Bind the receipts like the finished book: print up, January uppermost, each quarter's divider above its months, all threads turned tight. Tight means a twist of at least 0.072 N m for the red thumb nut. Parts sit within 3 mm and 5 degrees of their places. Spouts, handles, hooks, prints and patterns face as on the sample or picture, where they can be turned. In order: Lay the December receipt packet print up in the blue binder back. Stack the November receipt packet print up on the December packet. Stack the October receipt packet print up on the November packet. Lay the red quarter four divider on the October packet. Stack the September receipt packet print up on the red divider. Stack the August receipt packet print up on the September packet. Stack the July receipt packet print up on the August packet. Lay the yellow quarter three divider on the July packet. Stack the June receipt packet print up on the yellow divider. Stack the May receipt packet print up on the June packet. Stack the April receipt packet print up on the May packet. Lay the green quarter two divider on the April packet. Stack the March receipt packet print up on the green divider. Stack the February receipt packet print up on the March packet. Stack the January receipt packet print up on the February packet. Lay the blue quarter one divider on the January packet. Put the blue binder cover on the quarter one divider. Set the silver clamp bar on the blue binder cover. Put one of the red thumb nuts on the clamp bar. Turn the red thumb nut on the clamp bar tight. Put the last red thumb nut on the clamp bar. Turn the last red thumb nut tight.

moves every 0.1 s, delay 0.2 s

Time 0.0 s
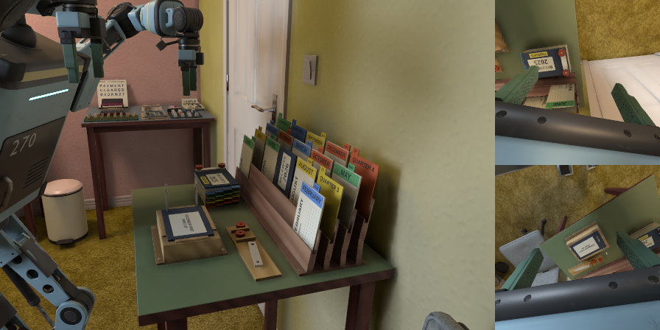C518 R416519455500600499504501600110e418482381 L457538553500600500504500600110e395483600

hold
R499497500e508506503 L500496500e498494498
R499489500500500499500e518513508 L499488500500500499500e494482496
R499480500e520512512 L499478500e492470493
R498474500500500499500e516507515 L499472500500500499500e492466492
R498472500e511502515 L499472500e492467492
R499476500e506498512 L499476500e494470493
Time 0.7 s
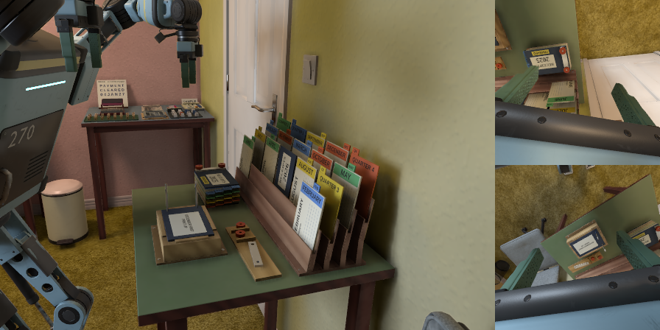C518 R416511455502600500504500600110e425486385 L457529553502600500504500600110e392471597

R500480500e500493507 L500480500e496472493
R502485500e494489501 L501486500e498475493
R503492500500500501500e491490496 L502494500500500501500e501479493
R504500500500500502500 L502502500500500502500
R503503500 L502505500
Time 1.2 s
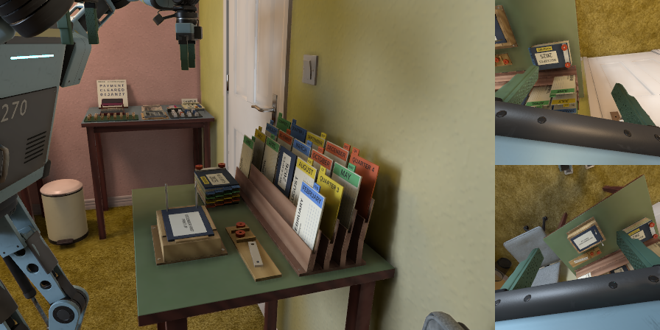C518 R416501455501600499504501600110e424482388 L457519553501600500504500600110e390456593

hold
hold
hold
hold
L500499501500501499500
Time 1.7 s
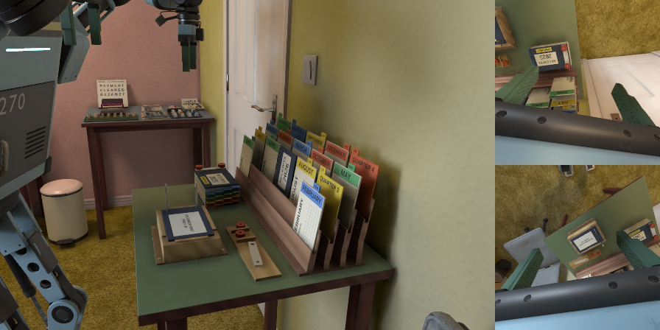C518 R416502455500600499504501600110e424482388 L457521553500600500504500600110e391456593

L501499504499502498500
L501500508499504496500e492501506
L502501512499506494500e488501509
L502501514498508493500e485503512
L503501516497511491500e481506515
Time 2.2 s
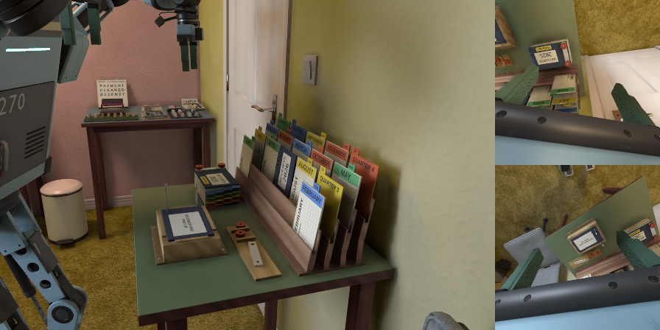C518 R417501455500600499504501600110e424482388 L458521556506600499510501599110e388457595

L504503517498513489500e479509517
L505503517498515486500e477511519
L507501516499517483500e475513520
L510500514501519480500e474515519
L514498510502521476500e476517517
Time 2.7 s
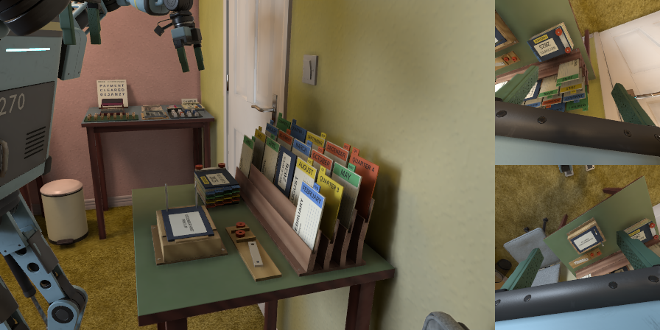C518 R417501455500600499504501600110e424482388 L460522565528596490536499593110e376462605

L519491505504521473500e477518516
L522482500506521470500e480516513
L521477496508520469500e483513510
L519470492510520467500e484511508
L515467489512520467500e486509506
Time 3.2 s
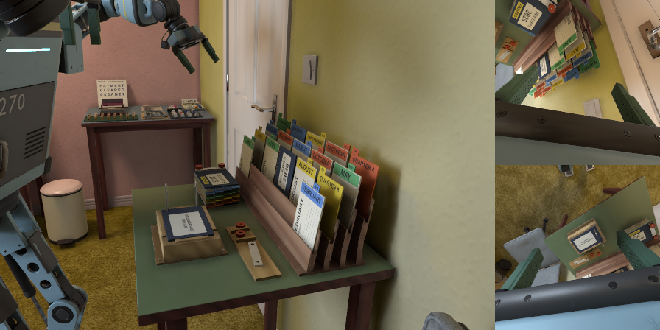C518 R417501455500600499504501600110e424482388 L470515567566572479561464571110e365471613

L510466486513521467500e487507505
L503464483515521467500e487505503
L496466480517521467500e487504503
L489471477518522468500e488505502
L482473475519522468500
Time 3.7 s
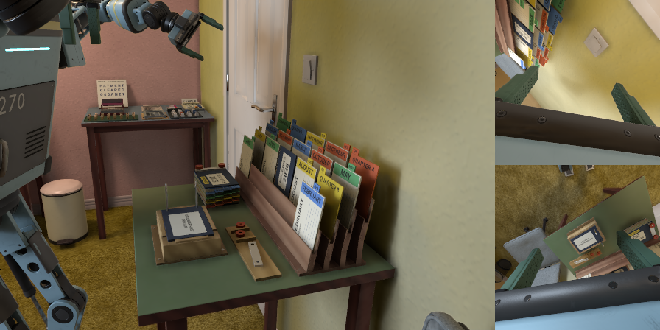C518 R417502455500600499504501600110e424482388 L474497559587530461543415531110e357475615

L477481476519520470500
L472484476519520470500e488504502
L468490476518519471500e489506503
L466495477516518473500e490505502
L465498479515518475500
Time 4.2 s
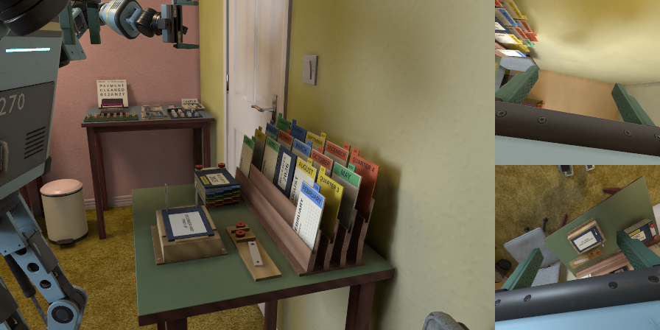C518 R416501455500600499504501600110e424482388 L460487545574501433490401488110e350477616

L465500482513517477500
L465502484511515478500
L467503487509513480500
L471504489507512484500
L475504491506511487500
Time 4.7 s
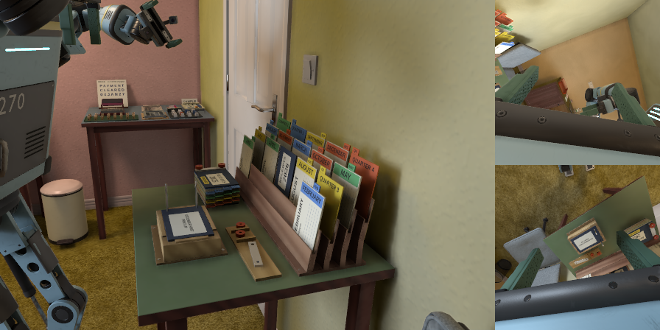C518 R417501455500600499504501600110e424482388 L441487536549491413444421476110e345480617

L479504493505509489500
L483503495503506491500
L489502497502504494500
L494501499501503497500
hold
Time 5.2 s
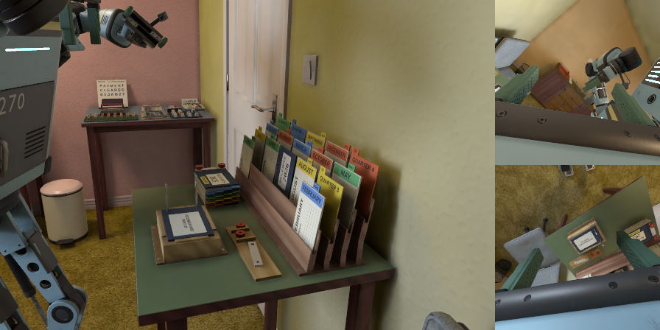C518 R417501455500600499504501600110e424482388 L430489532534490406426436480110e343481617

hold
hold
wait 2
Le500509503
Le500516505
Le500516505
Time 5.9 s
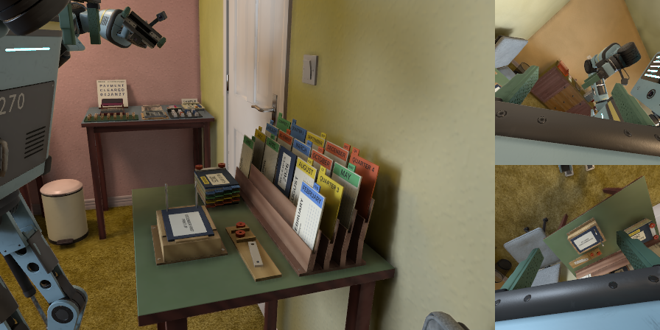C518 R417501455500600499504501600110e424482388 L429489532533490406426436481110e343482618

Le500515504
R500500498 L499503495501501499500e505517505
R502499495500501498500e496495493 L496510485503504497500e513519506
R505497492500502497500e491489487 L494517474506508494500e524518506
R506497490500502496500e489487484 L492525465508510492500
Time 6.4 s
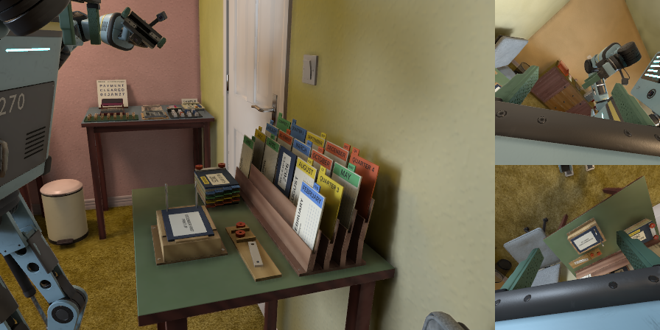C518 R417501454501600499504501600110e424481387 L429490531531491405424437481110e345492620

R506495489501502495500e487486484 L490527461508511491500
R506496488501502495500e486487484 L489527463508512492500
R506495489500502496500e485486483 L490525465508511492500
R506496489500502496500e485487485 L491527464508511491500e546547490
R506496489500502495500e485489485 L491528463508511491500e546538485
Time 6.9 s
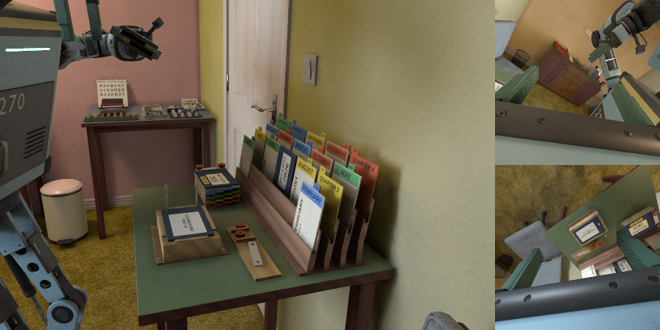C518 R420499448509600500508500600110e416474378 L424504511511502401413452490110e368512621

R506495488500503495500e486490486 L490528462509512491500
R507496487500503496500e488493487 L489530461509512490500
R507495487500502495500e486492486 L490530461509512490500
R507495488500502495500 L490530462510512490500
R506495488501502495500 L490530462510512490500
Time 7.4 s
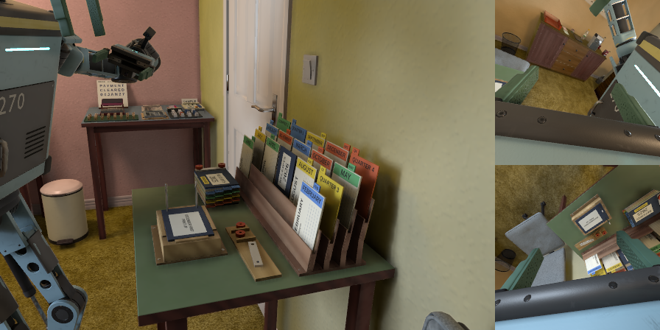C518 R423497442517599499513499599110e409469370 L418519490490517402405468504110e393528610

R507497487500503496500 L491532462509512491500
R507495487500503495500 L491530462509512490500
R507495488500502495500e477486486 L491530462509512490500
R506495488500502495500 L491530463509512490500
R505494487501503495500 L490529463509512490500
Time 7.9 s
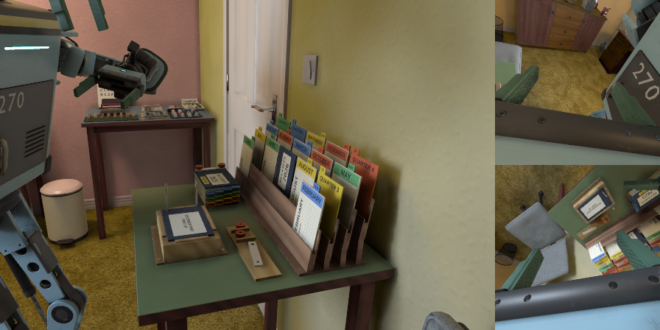C518 R427494435526597499517497598110e402467364 L413536469473536411404484523110e416534589

R506494488501502495500 L492529463509511491500e528497452
R508495488500502495500 L493530463509511491500e525496450
R507496487500503495500 L492530463509512490500e521497448
R506495488500503495500 L492528465508512490500e516497448
R504496490500502496500 L493522471507509493500
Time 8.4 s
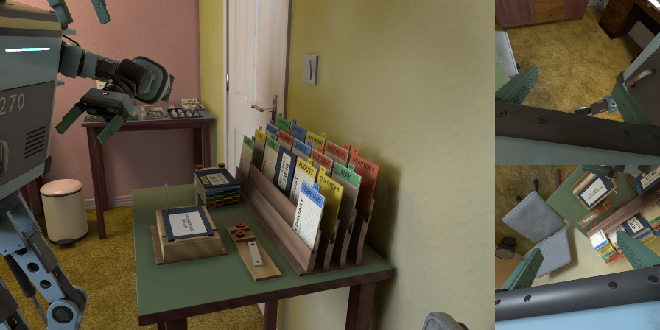C518 R431492428535594498521494598110e397467359 L408553448462556427410495543110e431534561

R503497493500501497500 L496516480505506495500
L498509491502503497500
R501500500 L500502498
L500500500500500500500
hold
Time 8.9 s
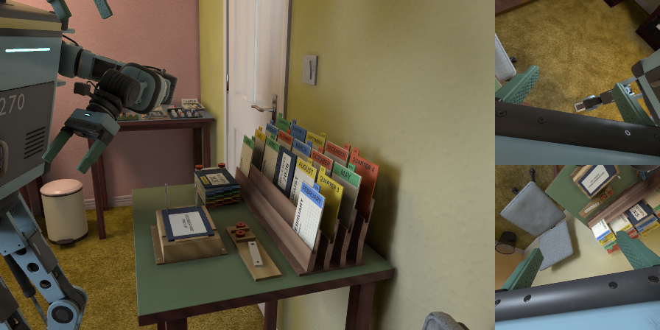C518 R432490424540592497523493597110e395468356 L406562436459567438416500555110e433533547

hold
B502499506
B506497516
B510494528
L502500500 B513492539
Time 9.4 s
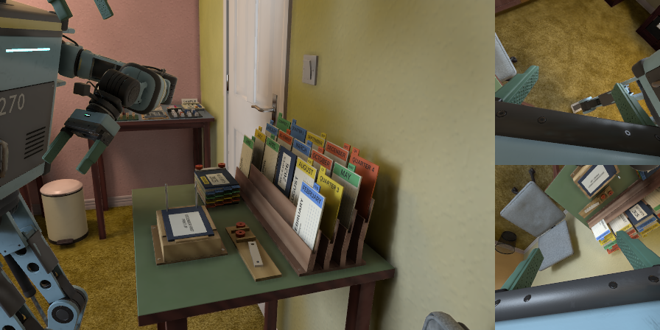C518 R433490425540592497522493597110e399468357 L406562437460567437415500553110e433533548

B517490549
B520488558
B523487565
B525487570
B526486574
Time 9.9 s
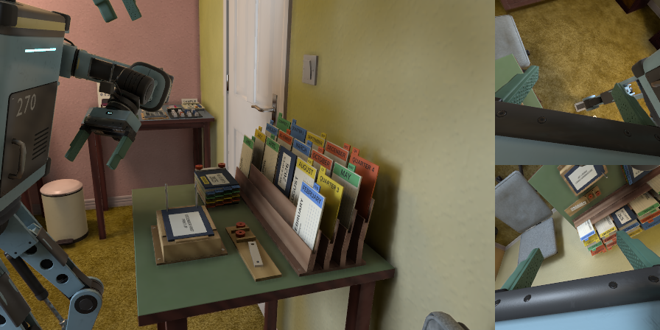C518 R450490437540592505504493600110e431468364 L422562443472567431407500537110e427533559

R501500501 B527486575
B527486577
B526486576
B525486573
B524487567
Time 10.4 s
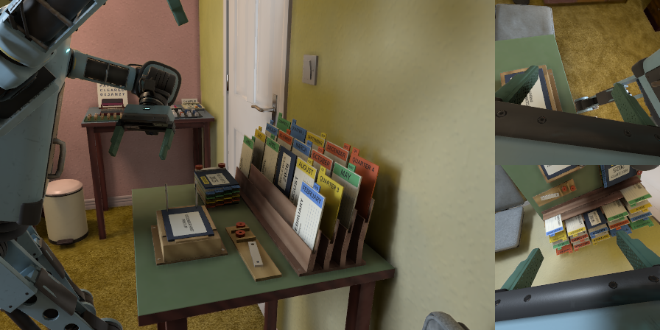C518 R472490461537592516476493597110e475468387 L443562460493567426400500509110e415533572

B521489559
B518490552
B515491544
B511493533
B507496522
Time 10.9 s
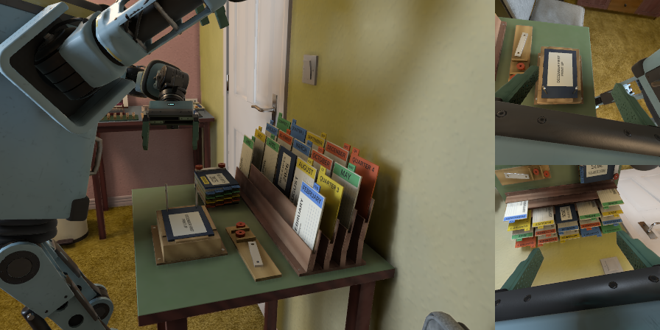C518 R484490486532592524454493588110e502468412 L456562477510567426401500486110e403533579

B504498510
hold
hold
hold
hold
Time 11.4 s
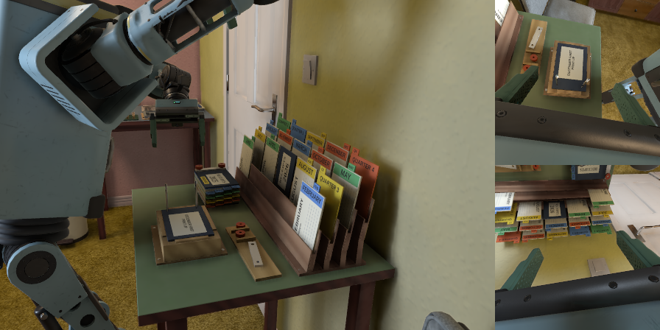C518 R486490492531592526449493586110e507468417 L459562482514567427402500481110e401533580

hold
R513505499502504501460
R526511497505508501460
R538516494507511502460
R544517493508514503460
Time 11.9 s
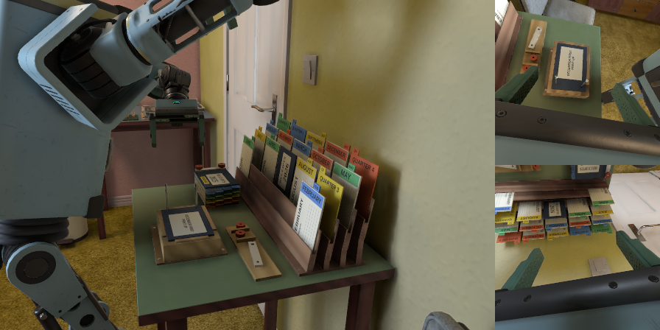C518 R490491491531591526453491588094e508472414 L458562482514567427402500481110e401533580

R546517493508516503460
R544517493507517503466
R541516493506517503500e501515482
R539516493506517504500
R537516492505517504500
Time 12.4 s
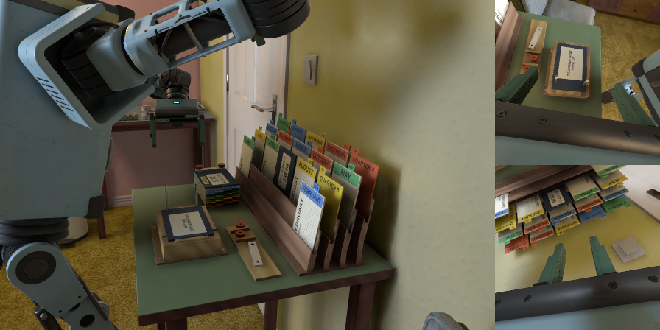C518 R513501487534589530480476595024e511484402 L459562481514567427402500481110e401533580

R536516492504517504500
R534515492504518505500
R531516492503518505500
R530517492503517505500
R528517493503517505500
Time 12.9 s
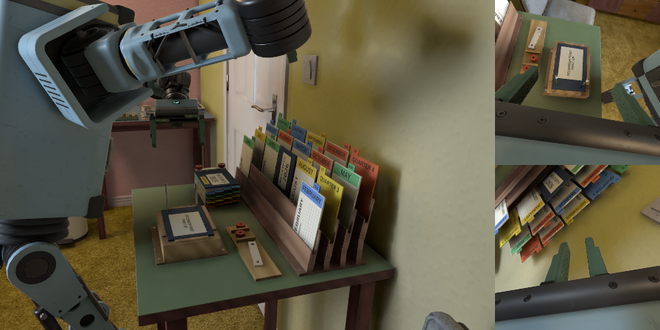C518 R533510483535590525515468593024e511490398 L459562481514567427402500481110e401533580

R526518493502517506500
R524520493501517506500
R521521493501517506500e501503501
R519522493502517506500
R517522493502517506500
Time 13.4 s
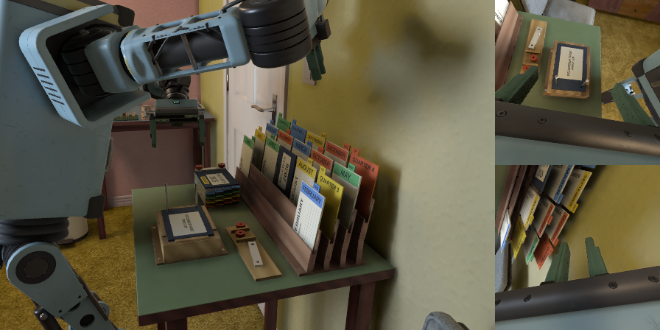C518 R548521479532593517548468582024e512493399 L459562481514567427402500481110e401533580

R514524494501517506500
R512524495500517507500
R510525496500517507500
R508525496501517507500
R507525496501516507500
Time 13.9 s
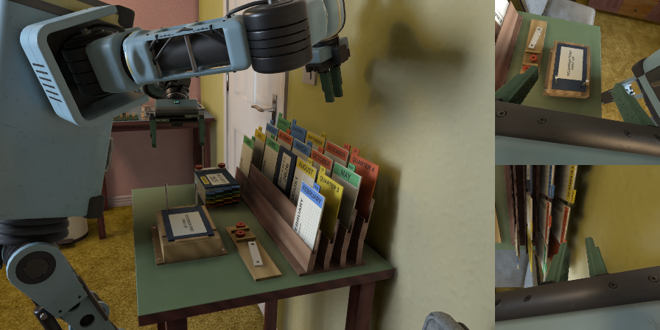C518 R556534475525596509575475560024e513497401 L459562481514567427402500481110e401533580

R505526497500516507500
R504528497500516508500
R503531498500512507500
R501534497500508505500
R497533497499504505500e501506502
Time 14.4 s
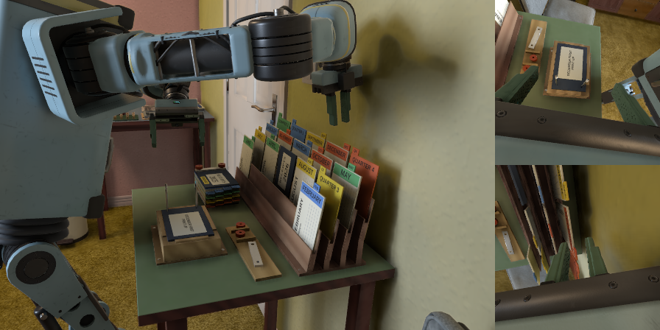C518 R559548473513599504593486534024e515502405 L459562481514567427402500481110e401533580

R494528497498501506500e501505503
R494521499498500506500
R496516499499500505500
R498507500
hold
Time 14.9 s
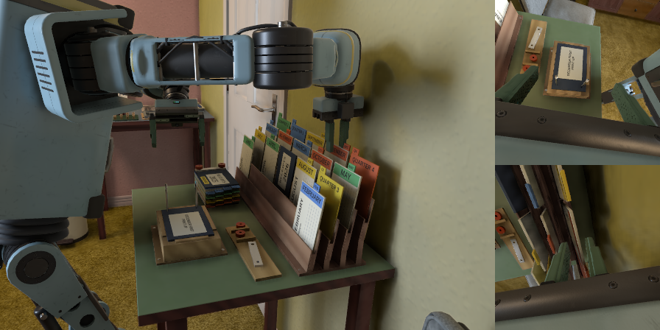C518 R557564472503600501596497529024e516505406 L459562481514567427402500481110e401533580

hold
hold
R500500500499500500476
hold
hold
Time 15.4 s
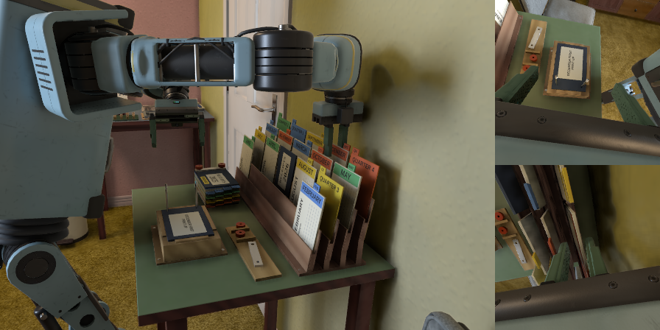C518 R557565472502600501596498529024e516506406 L459562481514567427402500481110e401533580

hold
hold
hold
R500498500
R500489500
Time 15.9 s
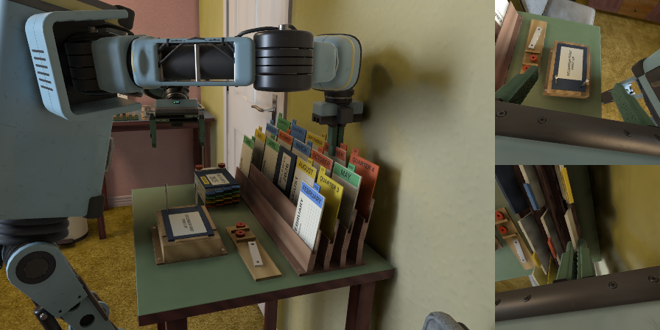C518 R557565472502600500596498529003e516506407 L459562481514567427402500481110e401533580

R500477500
R500466500
R501457500
R501452500
R501450499501499500500
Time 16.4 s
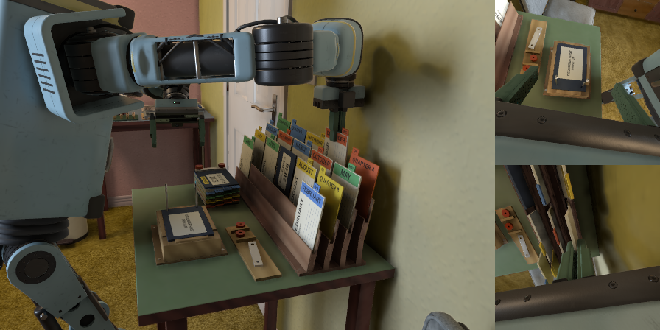C518 R557550472502600500596498529003e515501407 L459562481514567427402500481110e401533580

R498449498503499502500
R496451497507499503500e498483499
R495463497511498505500e496489491
R495475497514497507500
R496481497516496508500
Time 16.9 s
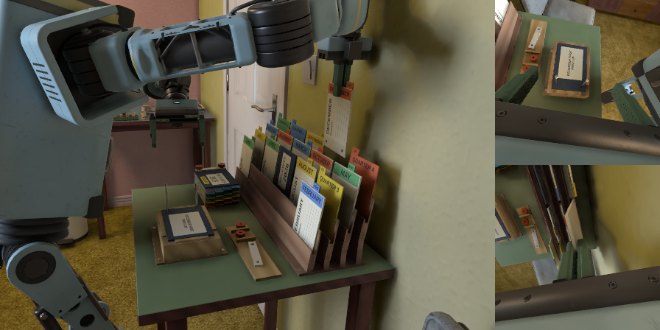C518 R556525471497599511595499531003e514493406 L459562482514567427402500481110e401533580

R495483496516497508500
R493484496516497509500
R491485495516497509500
R489486494516498509500
R487487493516498509500
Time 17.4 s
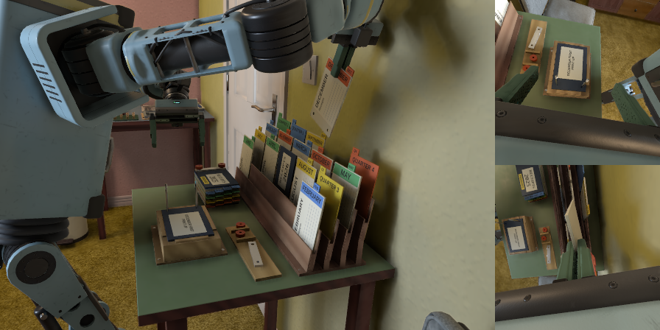C518 R552515469480590540593504537003e512496398 L459562481514567427402500481110e401533580

R485489493516498509500
R482492492515498509500
R481495491515498510500
R480498490515498511500
R479502489515499511500
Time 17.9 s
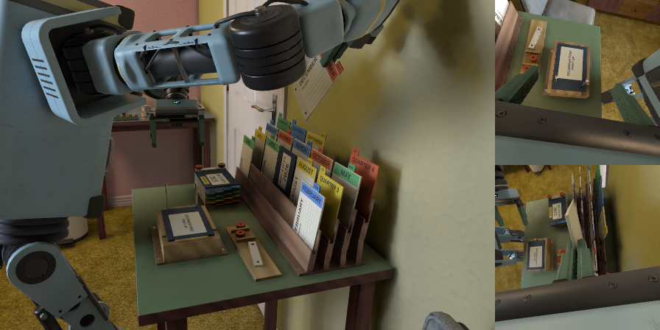C518 R543510465465569563590508542003e508501386 L459562481514567427402500481110e401533580

R479505489515499510500
R478507489514499511500
R477509489514499512500
R477512489514500513500
R477514488513500513500
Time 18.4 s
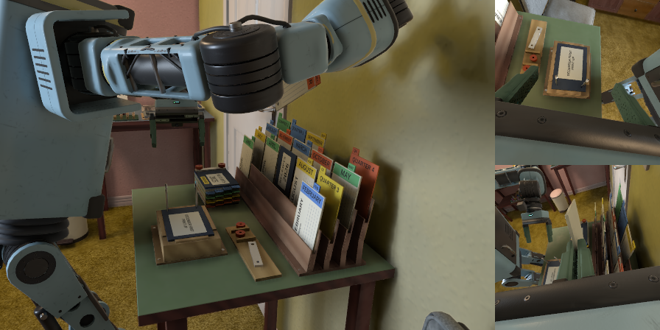C518 R531513459452540578587514547003e498507371 L459562481514567427402500481110e401533580

R476517488512500513500
R475518488511500514500e481504481
R474521488509501516500e481504484
R473522488508501516500e481503485
R472525488507501516500
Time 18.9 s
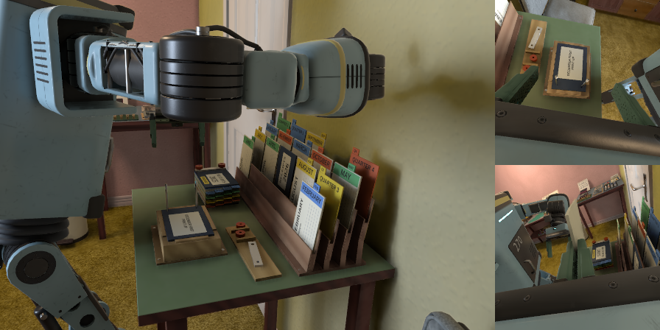C518 R517522453447508584583526550003e486509360 L459562481514567427402500481110e401533580

R472526488505501517500
R473528488502502518500
R473529488500502517500
R473529488499501517500
R475528489497501518500
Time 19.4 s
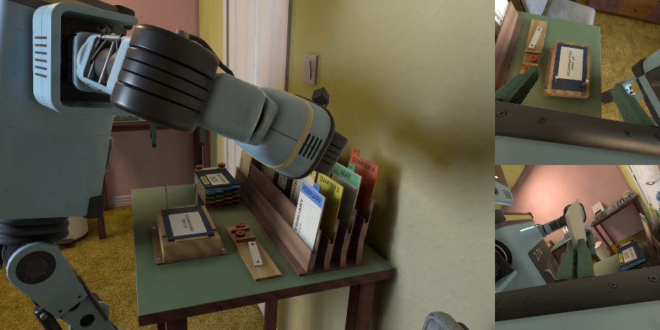C518 R502537446452484586573548549003e478509354 L459562481514567427402500481110e401533580

R476528490495501518500
R477527491493501517500
R479526491492500516500
R480525492492500516500
R482524493491500515500e500499500
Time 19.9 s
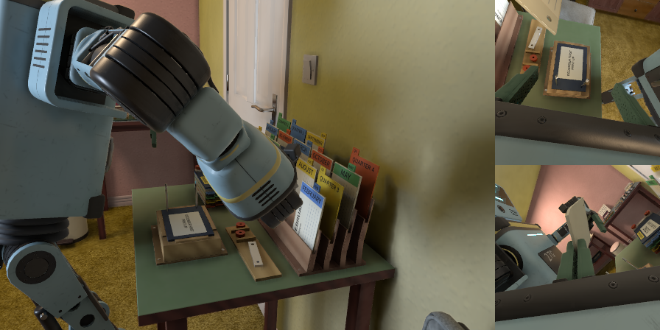C518 R489551440461478589553574542003e476507353 L459562481514567427402500481110e401533580

R483523494490500515500
R483523494490500516500
R484522495491500515500e510498506
R486521496490500515500e514497509
R487521497490500515500
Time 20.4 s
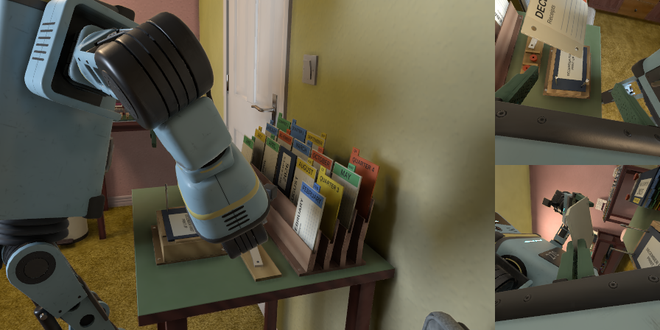C518 R479564437467483593528592527003e478506354 L459562481514567427402500481110e401533580

R487521497490500515500
R489520498490499514500e510504507
R492516500492499512500e510503507
R496511501494500509500
R498506501
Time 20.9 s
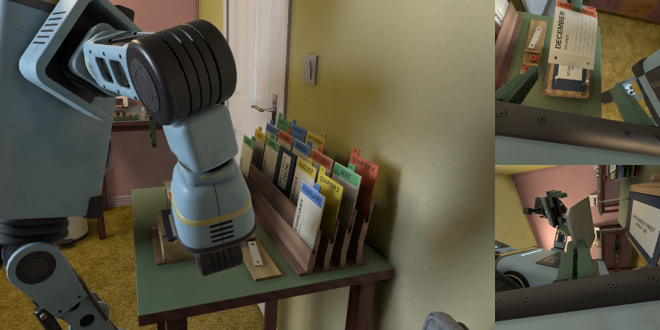C518 R473575436470491595502600510003e484507358 L459562481514567427402500481110e401533580

hold
R500500500500500500500
hold
R500500501
R497502509503500501500
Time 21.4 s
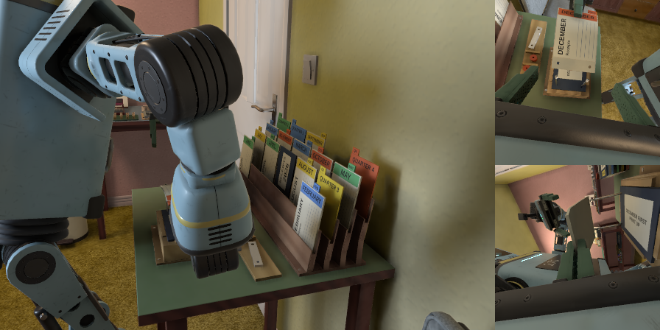C518 R472576436471493595498600507003e485508359 L459562481514567427402500481110e401533580

R495504516505500502500
R496505515504500501500
R497505511
R498505506
R499505502
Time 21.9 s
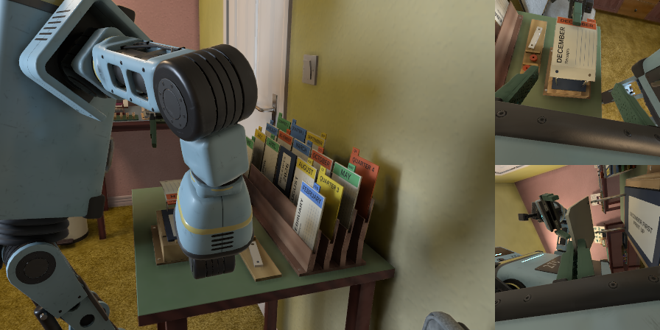C518 R471578442471487595496599512003e490514363 L459562482514567427402500481110e401533580

R499505500
R499504500
R500503500
R501502501
R502502500
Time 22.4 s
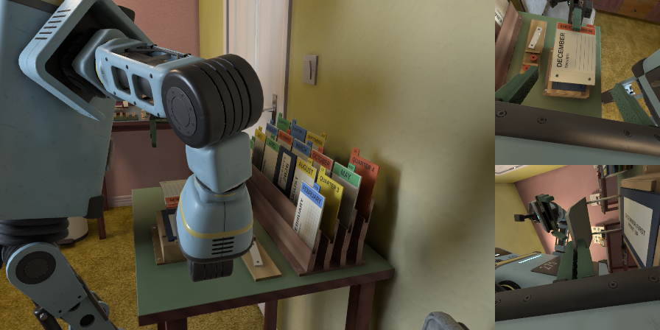C518 R470581443471488595496599512003e491516364 L459562481514567427402500481110e401533580

R502503499
R501503499
R499504498
R499508499
R499512501
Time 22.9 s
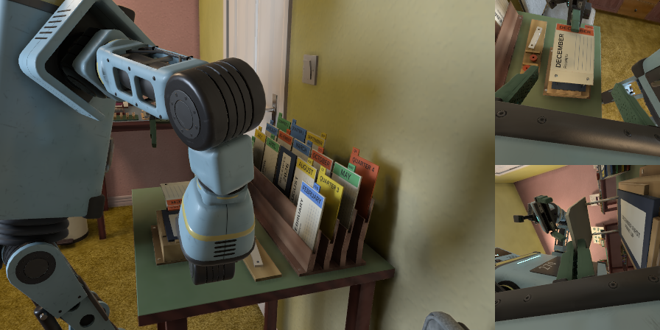C518 R471582442471488595497599512003e492517365 L459562481514567427402500481110e401533580

R500509501
hold
hold
hold
R500507500496500499521
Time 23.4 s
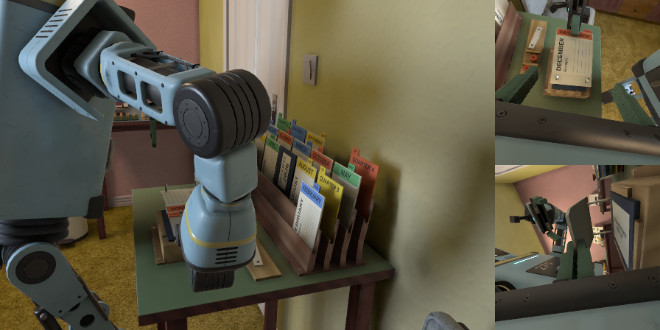C518 R471586442471488595497599512003e493520367 L459562481514567427402500481110e401533580

R500516499491500498500
R501523497491500497500
R502524493492500497500
R504517485
R507506478498500499500
